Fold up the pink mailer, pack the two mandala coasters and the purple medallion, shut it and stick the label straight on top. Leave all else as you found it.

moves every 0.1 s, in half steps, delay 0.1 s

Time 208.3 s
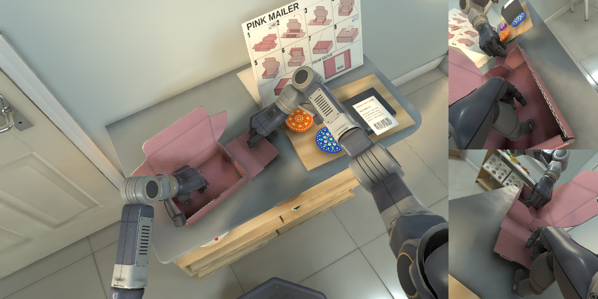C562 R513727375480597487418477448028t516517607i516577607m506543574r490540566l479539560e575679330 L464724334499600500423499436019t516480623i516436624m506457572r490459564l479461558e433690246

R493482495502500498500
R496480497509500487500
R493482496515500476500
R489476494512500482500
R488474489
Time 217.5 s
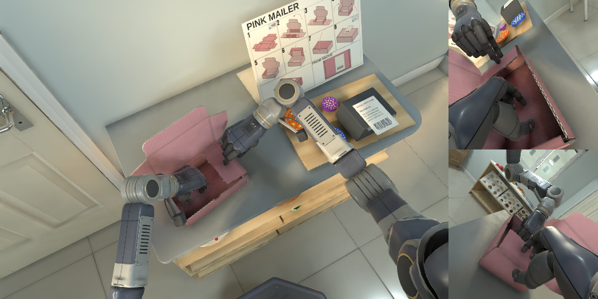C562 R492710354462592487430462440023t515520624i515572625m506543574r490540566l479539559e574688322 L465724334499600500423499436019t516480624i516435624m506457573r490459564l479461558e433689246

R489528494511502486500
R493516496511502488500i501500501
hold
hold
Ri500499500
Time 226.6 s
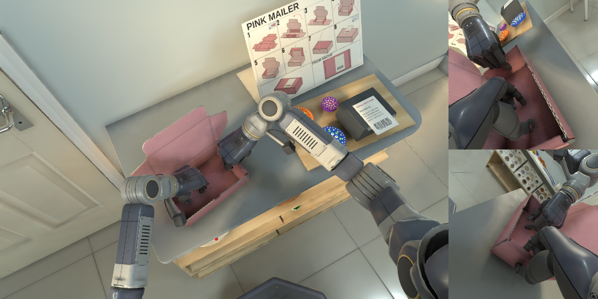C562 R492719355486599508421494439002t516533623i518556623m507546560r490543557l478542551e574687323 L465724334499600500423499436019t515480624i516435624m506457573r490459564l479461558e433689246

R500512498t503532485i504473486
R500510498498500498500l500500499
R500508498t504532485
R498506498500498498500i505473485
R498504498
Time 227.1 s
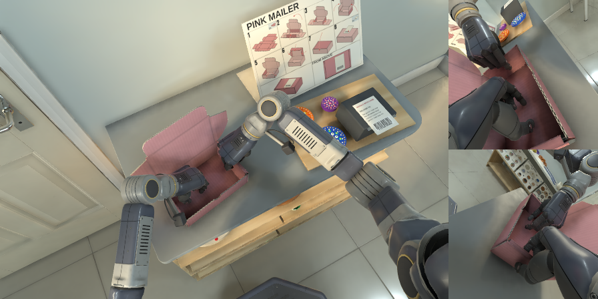C562 R492719355488599509421496439001t516534623i517556623m507545560r490543556l478542551e574687323 L465724334499600500423499436019t515480624i516435624m506457573r490459564l479461558e433689246

R498500498
R500500498495500507500
R502498498489498514500t504532484i505477486m500500502
R502498500484496517500i504478488
R502498500484496519500
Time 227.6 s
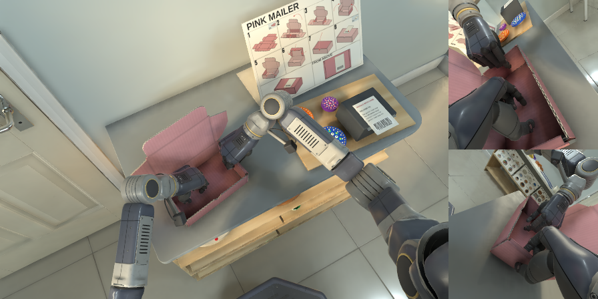C562 R492719355482598504422489438000t516534623i517552622m507546562r490543556l478542551e574688323 L465724334499600500423499437019t516480624i516435624m506457573r490459564l479461558e433689246

R504498501484496521500
R504498503484496521500t504534483
R502496502484496519500
R502496500484498519500i505477486
R502496500484498519500
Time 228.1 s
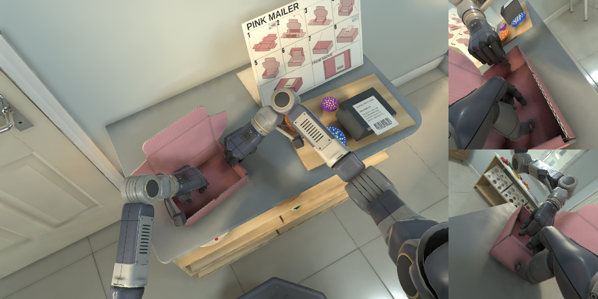C562 R492718355465593490428467439001t516534623i517553623m507547563r490543556l478542551e574689321 L465724334499600500423499437019t516480624i516435624m506457573r490459564l479461558e433689246

R500494500485496522500
R500494500485496522500t505532484i505476485
R500492500486496520500
R498492500489496512500
R496492497495498507500 L501526496500500500500
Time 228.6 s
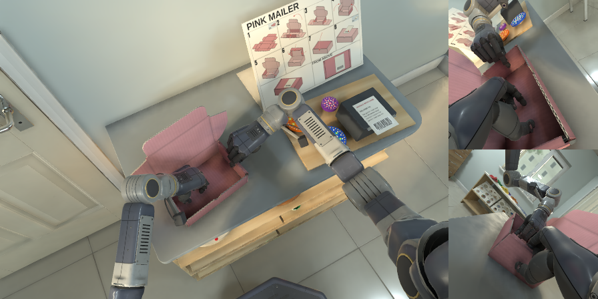C562 R493718355452585478436449443001t516534623i517555623m507545563r490543556l478542551e572690321 L465724334499600499423499437019t516480624i516436624m506457573r490459564l479461558e433689246

hold
hold
R496492497505500495500
R495494495511502486500
R493496495514502482500e511496504
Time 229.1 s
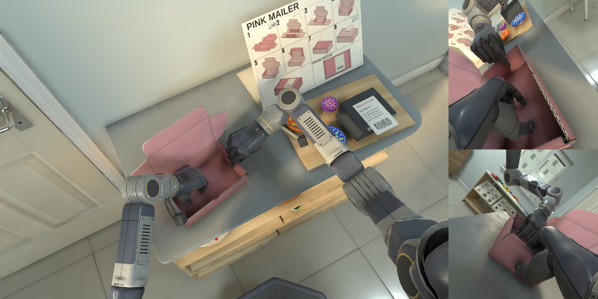C562 R493718355455587481434453441000t516535623i517554623m507545562r490543556l478542551e572690321 L465724334499600500423499436019t516480624i516436624m506457573r490459564l479461558e433689246

R493498495514502480500
R493500495516504479500
R493502495517504477500
R493504495517504477500
R495506495516504479500
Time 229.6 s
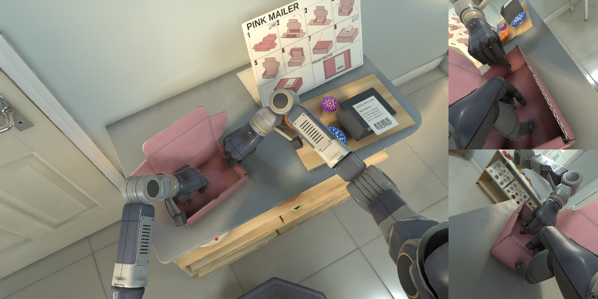C562 R492719355473596496425476439000t516535623i517554623m507545561r490543556l478542551e575689322 L465724334499600500423499436019t516480624i516436624m506457573r490459564l479461558e433689246

R497506495511502486500
hold
R498506498
hold
Rt503523491i503481490
R498504498501500496500t501508497i501493497m500500501
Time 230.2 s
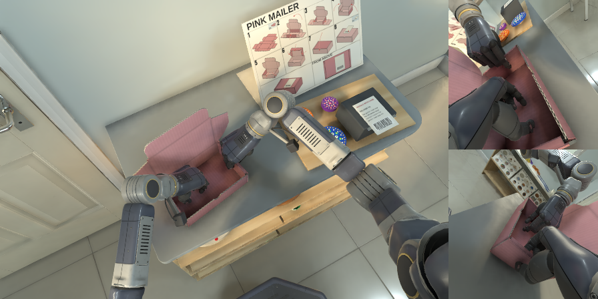C562 R492719355480598503422486438000t516535623i517553622m507545561r490543556l478542551e575688322 L465724334499600500423499436019t516480624i516436624m506457573r490459564l479461558e433689246

R498504498501500494500t500499500i500501500
R496502497504500493500t500498500i499502500
R498500498504500493500t500498499i499503500 L499520496
R498498498505502495500t501498499i500504500 L499484494e490492498
R498490500505502495500t500490501i499512502m500499505r500498504l500499504 L498442489e479478504
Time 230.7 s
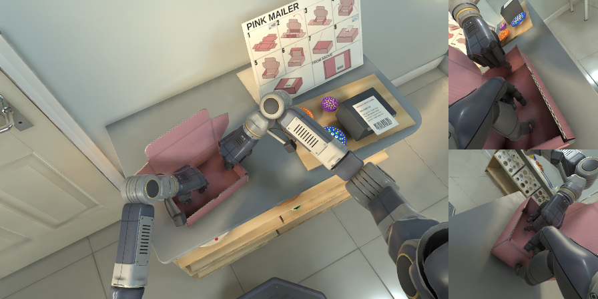C562 R492719355485599505422491438005t515531623i517556623m507545561r490543556l478542551e574688323 L464724334499600499423498436019t515479624i516434624m506457573r490459564l479461558e433689246

R500460498t500489501i499513502m500497506r500499504l500499503 L493404486t500501500i500496500m500500502r500501502l500500501
R505432497t499493501i498511502m499499508r500498507l501498505 L486398477t500501501
R520426510i499506501m499499507l501499502 L466420456
R538436526t500500501m500500506r500500503l500500502 L443446438
R544454533m500500502r500500502l500500502 L431460429
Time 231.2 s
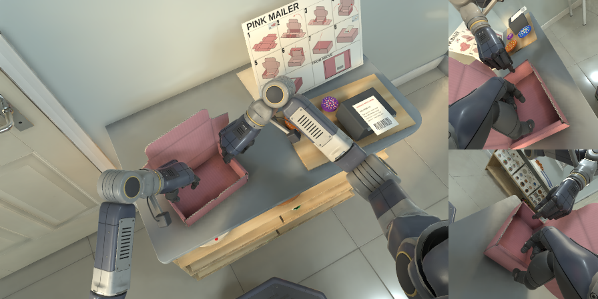C562 R495705357486599507421494439021t515521624i515571625m506543571r490540563l478540556e575684326 L458702327499600500423499436024t515480625i515427625m506457574r490460566l479461559e426683246

R543472531m500501502r500500502e517476516 L429468427e478496445
R527486518r500500502 L436472432e480494449
R509496504l501500502 L448476443e485494460
Rr500500501 L470486467
L490496490
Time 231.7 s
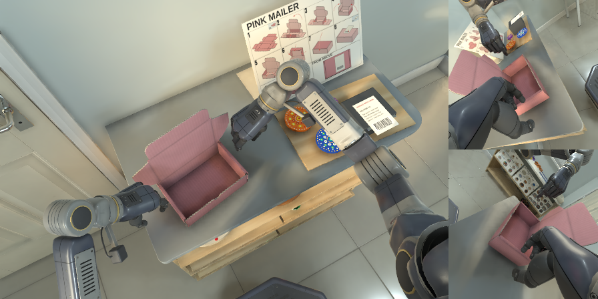C562 R502700362486599507421493439021t515521625i515572625m506544574r490541566l479539558e578679329 L442694310499600500423499436024t515480625i515427625m506457574r490460566l479461559e421683231

hold
hold
hold
L501500496
R501498496
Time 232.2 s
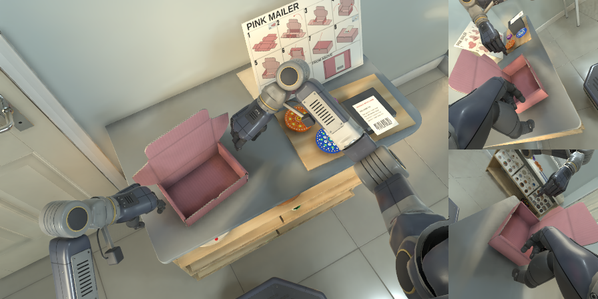C562 R502700362486599507421494439021t515521625i515572625m506544574r490540566l479540559e578679329 L441694309499600499423499436024t515480625i515427625m506457574r490460566l479461559e421683231

hold
R503500496
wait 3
Rt500499500i500502501m500500501
Rt500492501i501510502m500501511r500500503l500499501
Rt500481501i502521501m499509532r499501525l501496513
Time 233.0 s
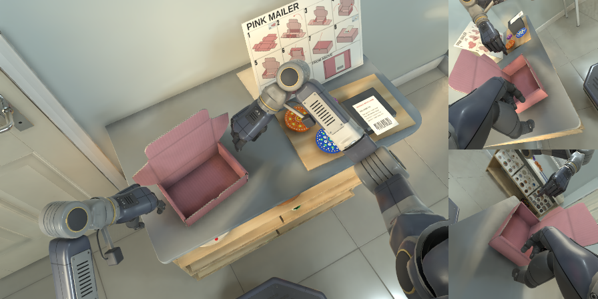C562 R502700362487599507421494439022t515521625i515573626m506544574r490540566l479540559e578680329 L441694309499600499423499436024t515480625i515427625m506457574r490460566l479461559e421683231

Rt500473499i503524499m497538546r498527550l499509538
Rt500475497i505521497m498559536r497557549l494540546
Ri504513497m499551516r499557527l492567526
Rm500527502r500534506l492554504
Rm500509500r500515498l499525494
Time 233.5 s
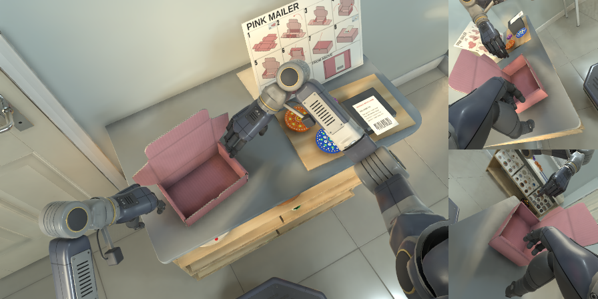C562 R502700362487599507421494439095t515490623i520603625m504597626r487589623l473577610e578680329 L441694309499600499423499436024t515480625i515427625m506457574r490460566l479461559e421683231

Ri500501500r500509498l501507496
hold
Rr500503500 Lt500505501i500494502m499500507r500500502
Lt500515501i502483502m498492527r499500518l501502509
Lt500525500i504476500m497465545r497482545l500496531
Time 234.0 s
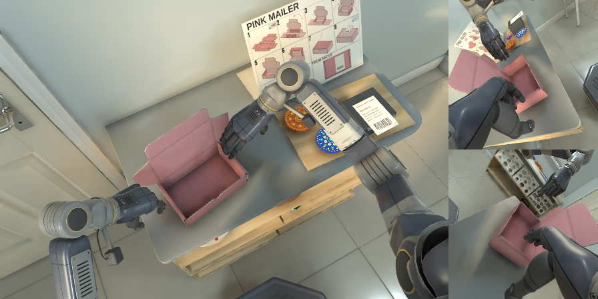C562 R502700362486599507421494439096t515488623i521606624m504607625r488606621l473601604e578680329 L441694309499600499423499436026t515481625i515425626m506457576r490460567l479461559e421683231

Lt500526497i505477497m498442540r496450551l496469547
Li504485497m500448520r498437533l493438533
Lm501473503r500458510l494446512
Lm500489499r501478499l497470496
Lm500496500r500491498l499488495
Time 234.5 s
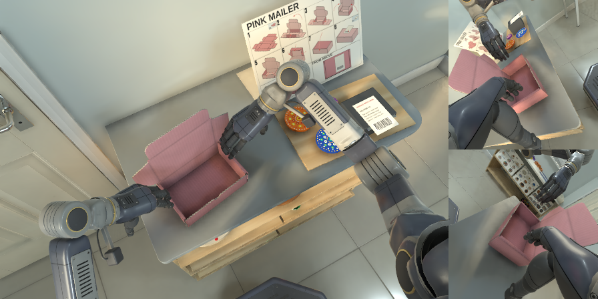C562 R502700362486599507421494439096t515488623i521606624m504607625r488607622l473601604e578680329 L441694309499600499423499436096t515511623i521395624m504398625r487402623l473408608e421683231

Ll499493496
hold
hold
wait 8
B499498500
B496488500
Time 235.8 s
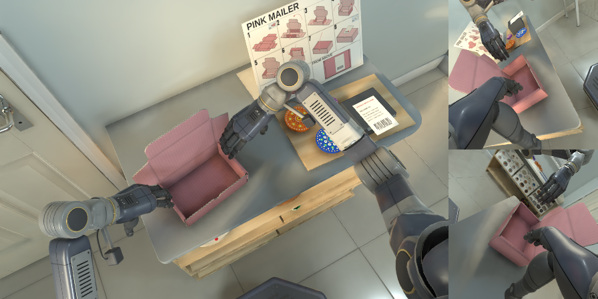C562 R502700362486599507421494439096t515488623i521606624m504607625r488607622l473602603e578680329 L441694309499600499423499436096t515512623i521394624m504394625r487393621l473399604e421683231

R502498498 B491474500
B487464500
B487464500
B491474500
L492502498 B496489500
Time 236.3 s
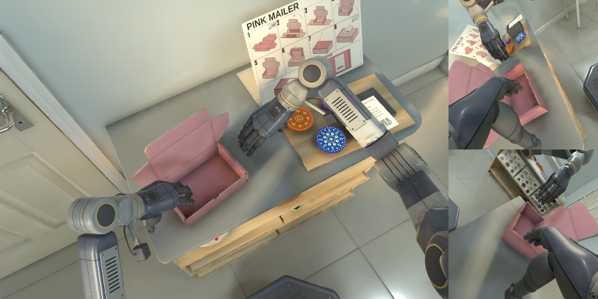C562 R517700364486599507421493439096t515488623i521606624m504607625r488607622l473602603e593680331 L457694311499600499423499436096t515512623i521394624m504394625r487393621l473399604e436683233

hold
hold
hold
hold
hold
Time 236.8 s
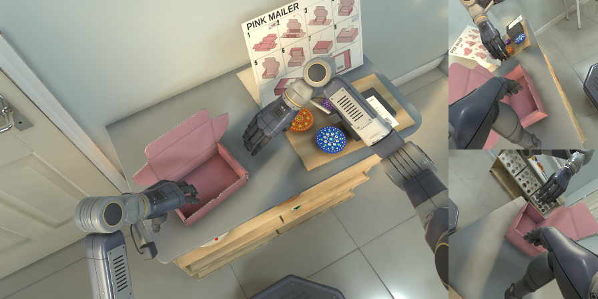C562 R517700364487599507421494439096t515488623i521606624m504606625r488607622l473603603e595679332 L457695311500600499423499436096t515512623i521394624m504394625r487393621l472398604e438683233

hold
hold
hold
hold
hold
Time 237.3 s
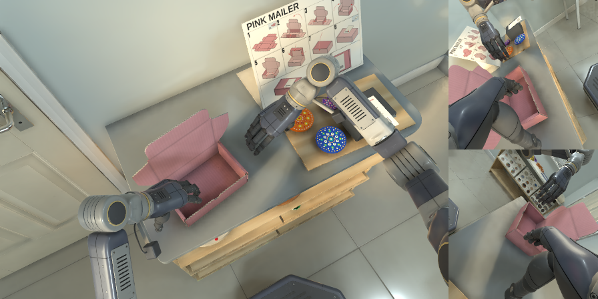C562 R519700364487599507421494439096t515488623i521606624m504606625r488607622l473603603e596680332 L458694312499600499423499436096t515512623i521394624m504394625r487393621l472398604e438683233

hold
hold
hold
hold
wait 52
R468504506498518498500 L476494495498482479500t500487501i500512501m500508500r500508500l500506503
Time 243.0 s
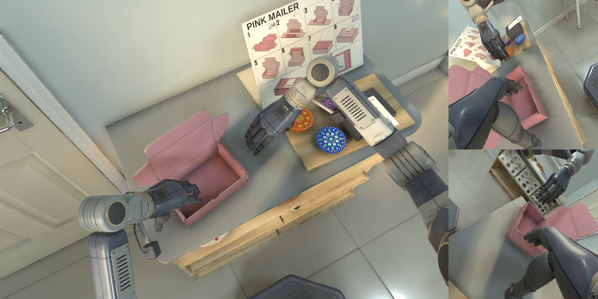C562 R519700364486599507421494439096t515488623i521606624m504606625r488607622l472603603e596679332 L458694312499600499423499436096t515512623i521394624m504394625r487393621l472397603e438683233

R444512515495536497500 L451492492496464458500t500482501i500516501m500513500r500513500l500510505
R473518533493546495500 L439492490496460450500t500484501i500514500m500512500r500512500l500510505
R520522551493552495500 L439492488496460450500t500486500i500512500m500512500r500512500l500511503
R561522563493552495500 L445492491495458452500t500487500i500513500m500512500r500513500l500511501
R585524564495550495500 L450492494493458452500t500488500i500513500m500512500r500512500l500513500
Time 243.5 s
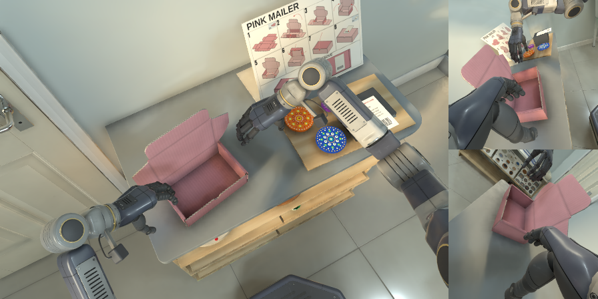C562 R514704372493600505405495468096t515488623i521606624m504607625r488607622l473603603e594681331 L447693310534594501447519417067t515492624i521413625m504409625r487408621l472410609e441686228

R593524566495548497500e544508486 L451490500493460452500t500490500i500512500m500512500r500512500l500511500
R589522565495544497500e538502491 L454490505495460452500t500492500i500505500m500512500r500512500l500505500
R582520559495540495500e530500494 L457490512495458452500t500499500i500505500m500510500r500507500l500505500
R570518549495536495500 L460492516496458450500t500499500m500505500r500505500
R544510527496522497500 L465490524495458452500t500501500i500501500m500499500r500503500l500503500
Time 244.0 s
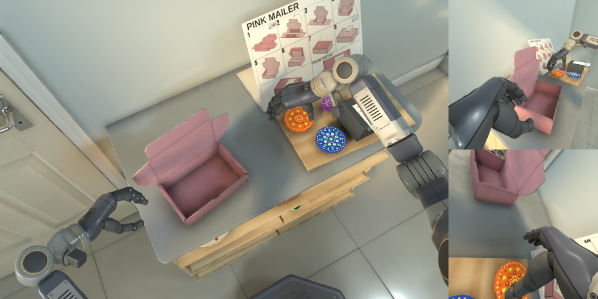C562 R538710389498600501401498512096t515488623i521606624m504606625r488607622l473603603e604683327 L435689312570569517496528404035t515478624i521428625m504428625r487427622l472425609e445690226

R515502507500506498500 L470488529495458452500t501491498i500504499m500501499e517516497
L473486531495460452500t500498500i500501500m500502500
L473488533495460452500t500494499i500503499
L475486536495458452500t501486497i500508498m500505499
L479488533495460454500t500498500i500501500m500501500
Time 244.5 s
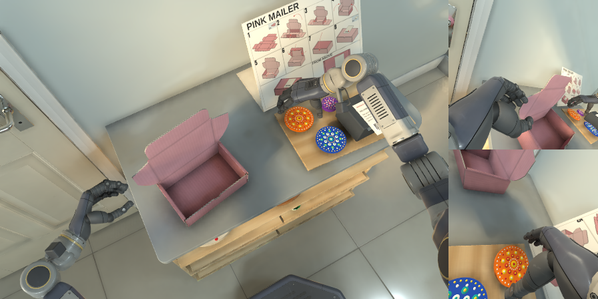C562 R543712393500600500402500521096t515488623i521606624m504606625r488607622l473603603e606683327 L426685321582534546544514411028t515474624i521432625m504431625r487430621l472428609e450695225

L490492518498476471500t500506502i500496502m500499501
L499496506i500494502
Lm500499500
hold
hold
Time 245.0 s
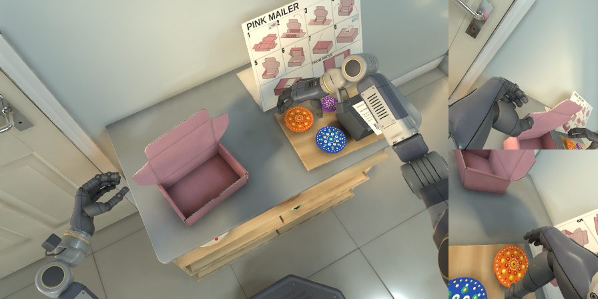C562 R543712393500600500402500521096t515488623i521606624m504606625r488607622l473603603e606683327 L423683327578517560561500421029t515475625i521431626m504431625r487430621l472428609e455699225

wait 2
R500516500
R500536500
R500542498
R500534498 L500498498
R500520498
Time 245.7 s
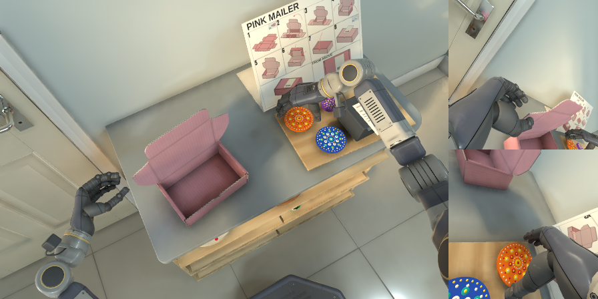C562 R543718393500600500402500521096t515488623i521606624m504606625r488607622l473603603e605685326 L423683326578517560561500421029t515475625i521431626m504431625r487430621l472428609e455699225

hold
hold
R502498498
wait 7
Rt500510502i500492502m500496500r500496500l500496502
Rt500511502i500491502m500488500r500488500
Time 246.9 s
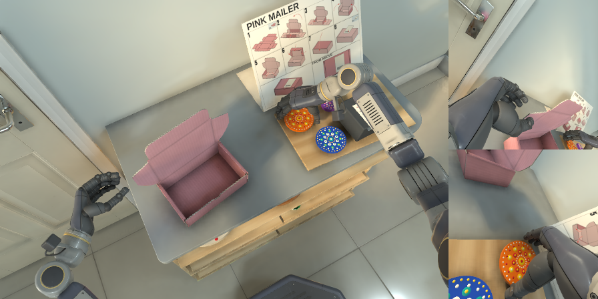C562 R543721393500600500402500521096t515488623i521606624m504606625r488606622l473603603e605686325 L423683326578517560561500421029t515475625i521431626m504431625r487430621l472428609e455698225

Rt500509501i500492501r500489500l500495502
Rt500505500i500496500m500496500r500496500l499497502
Rt500504501i500500501m500501500r500498500
Rt500513502i500496501m500498500r500498500
Rt500521502i500490502m500495500
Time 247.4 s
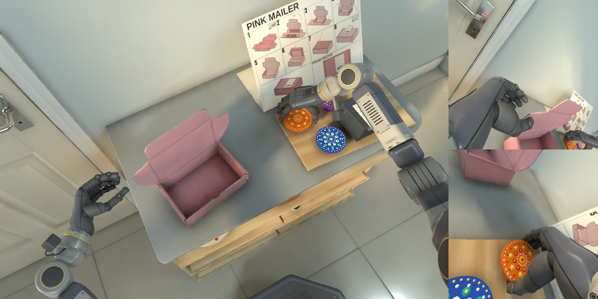C562 R543721393500600500402500521087t515497624i521599626m504599625r488595622l472595607e605686325 L423683326578517560561500421029t515475625i521431626m504431625r487430621l472428609e455699225

Rt501522501i499488501m501493500
hold
Rm501492500
hold
Ri499488502
R502490498
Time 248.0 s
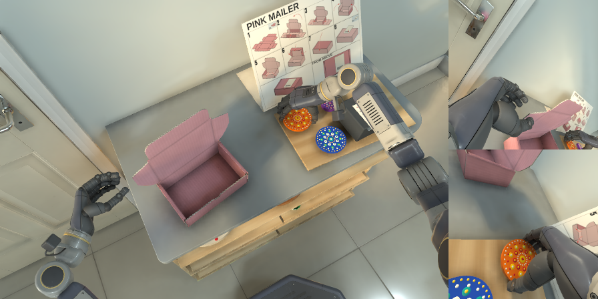C562 R543721393500600500402500521083t515500625i521598626m504598625r488594622l472595607e605686325 L423683326578517560561500421029t515475625i521431626m504431625r487430621l472428609e455698225

R500454498
R493418493
R467418473500490502500
R438440453500480502500e484478521
R420466441500474500500
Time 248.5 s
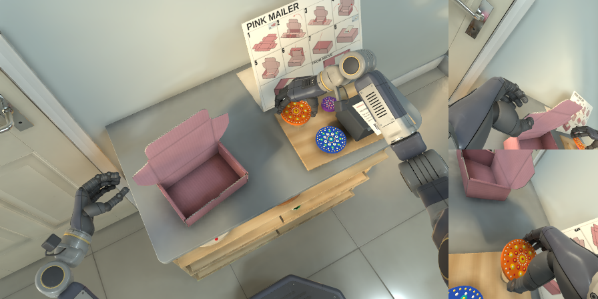C562 R538706390499600500401499516083t515500625i521598626m504598625r488594622l472595607e604682328 L423683326578517560561500421029t515475625i521431626m504431625r487430621l472428609e455698225

R413484436500472500500 L500500498
R409492433498472500500
R412494431500472500500
R412494431500472500500
R412494431500472500500e449486512
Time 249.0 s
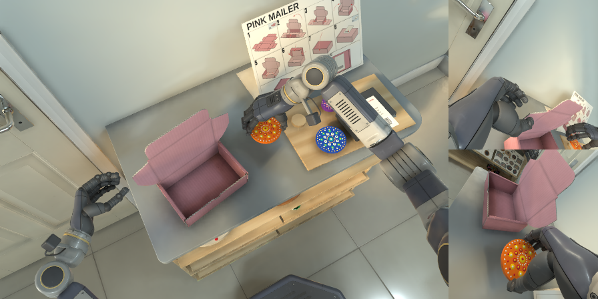C562 R514702372500600500401500489083t515500625i521598626m504598625r488594622l472595607e594680331 L423683326578517560561500421029t515475625i521431626m504431625r487430621l472428609e455698225

R411494433500472502500e445482511
R411496433500472502500e438484506
R412498431500472500500e432482503
R412498429500472500500e431478500
R414500432500472502500
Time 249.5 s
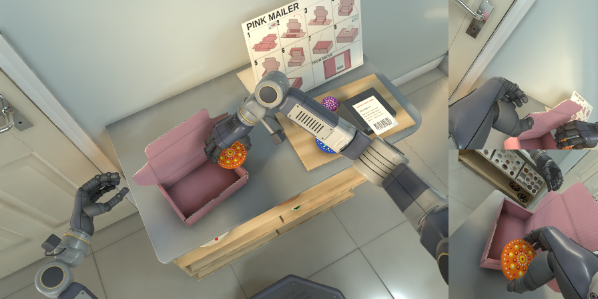C562 R488702353501600500407501463083t515500625i521598626m504598625r488594622l472595607e578676333 L423683326578517560561500421029t515475625i521431626m504431625r487430621l472428609e455699225

R417508434500472502500
R436540451500480502500
R462574468502488502500
R485588485
R499582496
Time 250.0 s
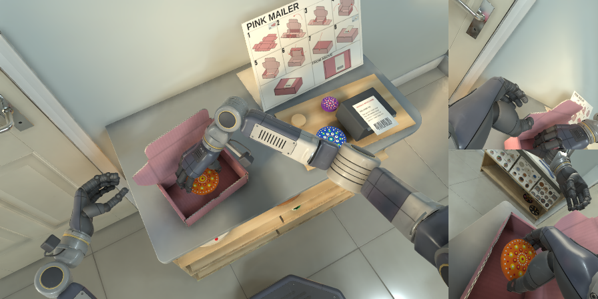C562 R471713340500600500416500446083t515500625i521598626m504598625r488594622l472595607e561674329 L423683326578517560561500421029t515475625i521431626m504431625r487430621l472428609e455698225

R504558501
R504534501500500500500
R502514498
hold
hold
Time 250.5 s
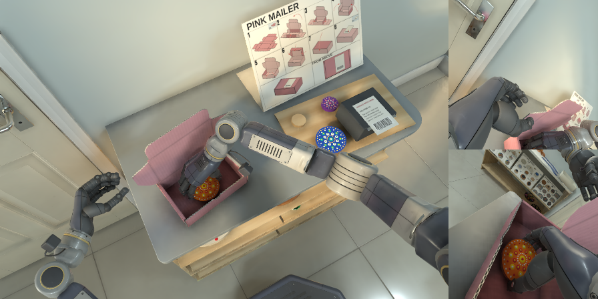C562 R471724340500600500416500446083t516499625i521598626m504598625r488594622l472595607e561678326 L423683326578517560561500421029t515475625i521431626m504431625r487430621l472428609e455698225

hold
R502498500500500500500
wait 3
R502500498t499518501i500490502m500493501
Rt500508501i500495501m500497501
Rt500499500i499500500m500501500
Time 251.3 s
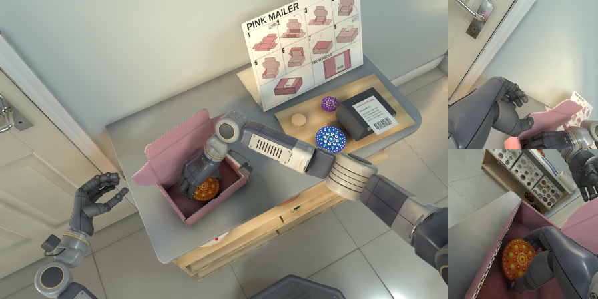C562 R470724340499600500416500446084t516499625i521598626m504598625r488594622l472595607e561678326 L423683326578517560561500421029t515475625i521431626m504431625r487430621l472428609e455698225

Rt500498500i500502500m500502500r500502500l500502499
Rt500498501i500503500m500503500r500504500l500503499
Rt500497500i500503499m500505500r500505500l500504498
Rt500493499i500504499m500509500r500508500l500508496
Rt500491498m500509500r500507500l500509495
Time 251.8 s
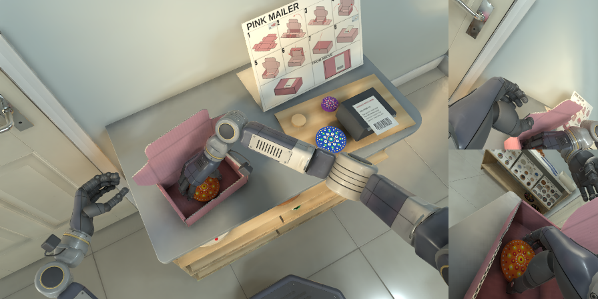C562 R470724340499600500416499446090t515495625i521601626m504600625r488598622l472598606e561678326 L423683326578517560561500421029t515475625i521431626m504431625r487430621l472428609e455698225

Rr500507500l500505497
Rt500497499i500503499m500503500
hold
hold
Rm501500499l500499501
hold
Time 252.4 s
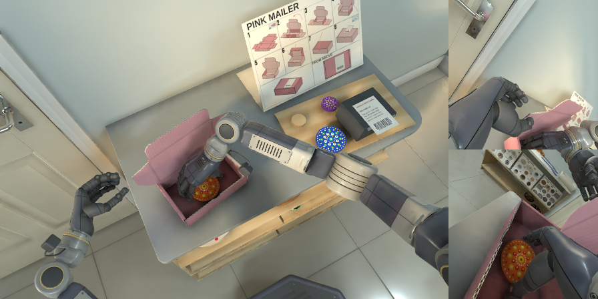C562 R470724340499600500416499446096t516487623i521605624m504609625r488607622l472605602e561678326 L423683326578517560561500421029t515475625i521431626m504431625r487430621l472428609e455698225

Ri500501500m500499500
Rm500498501
hold
Rm500497500l500501500
hold
hold
hold
Rm499499501
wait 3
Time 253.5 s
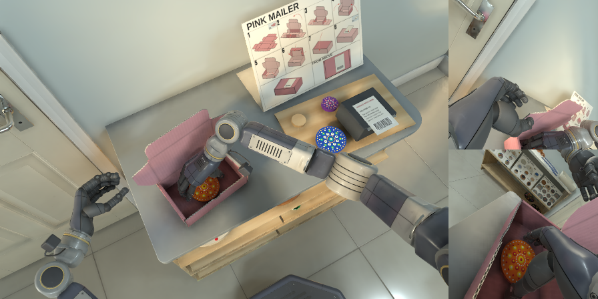C562 R470724340499600500416499446096t515487623i521606624m504606626r488607622l472603603e561678326 L423683326578517560561500421029t515475625i521431626m504431625r487430621l472428609e455698225

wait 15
Rm500500499
hold
hold
hold
Rm500500501
hold
hold
hold
hold
hold
hold
hold
R502498498
R504468499
R505426497
R513402505500504500500
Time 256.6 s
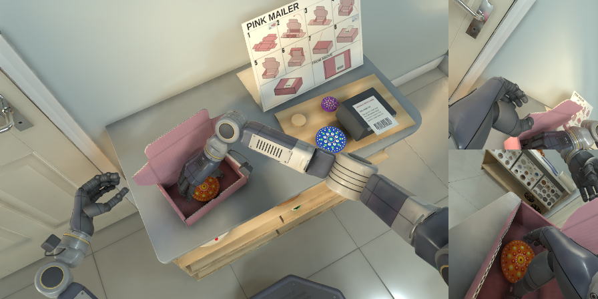C562 R471722340500600500416500446096t515487623i521606624m504606625r488607622l472603603e561678326 L423683326578517560561500421029t515475625i521431626m504431625r487430621l472428609e455698225

R529402516500508500500
R554430537500516500500
R578468556498528500500e564508519
R591492567498534500500
R595498568500534500500
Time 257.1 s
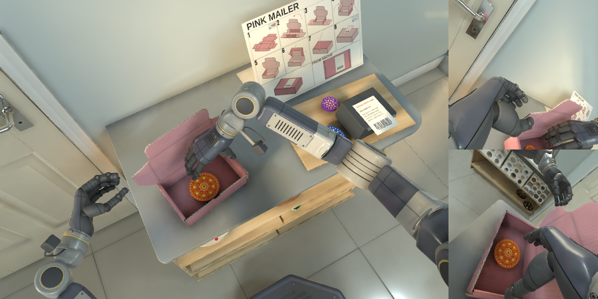C562 R481702348499600500409499457096t515487623i521606624m504606625r488607622l472603603e570675332 L423683326578517560561500421029t515475625i521431626m504431625r487430621l472428609e455698225

R595500564500532498500
R598502560500532498500
R602506549500534500500
R607512536500534500500e573532474
R611516524500532498500e572532465
